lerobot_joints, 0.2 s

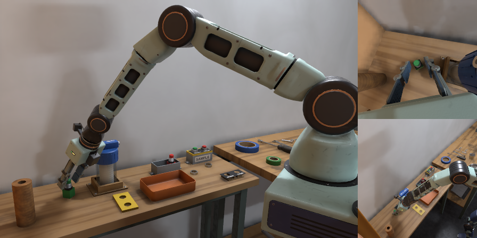R joints -10 61 -1 80 -28 6 -146, 754 108 64, 55 4 -83, 6 -100 0, 45. Torso joints 446. Camera -29 647 505, 53 -81 -24, -83 -56 3
{"j1.pos": -10.3, "j2.pos": 60.6, "j3.pos": -0.8, "j4.pos": 80.4, "j5.pos": -28.2, "j6.pos": 6.1, "j7.pos": -146.2, "grip.pos": 33, "t1.pos": 445.6}

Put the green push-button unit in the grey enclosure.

{"j1.pos": -10.3, "j2.pos": 60.6, "j3.pos": -0.8, "j4.pos": 80.4, "j5.pos": -28.2, "j6.pos": 6.1, "j7.pos": -146.2, "grip.pos": 9, "t1.pos": 445.6}
